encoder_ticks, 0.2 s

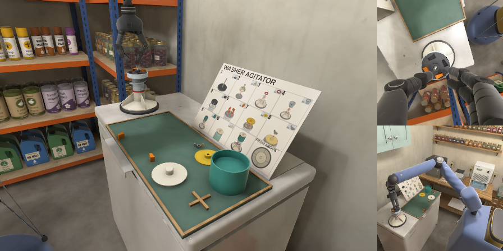R joints 131 3 -120 85 -66 42 13, 787 126 256, 3 1 -100, -93 38 -2, 33, tips 0 -28 177, 15 28 178, -15 27 178. Torso joints 575. Base. Camera 462 -924 453, 47 76 -46, 86 -51 4
3541,2079,687,3016,1300,2522,2199,33,0,-28,177,15,28,178,-15,27,178,575,0,0,2048

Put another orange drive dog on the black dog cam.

3550,2138,692,3097,1303,2498,2186,33,0,-28,177,15,27,178,-15,27,178,575,0,0,2048
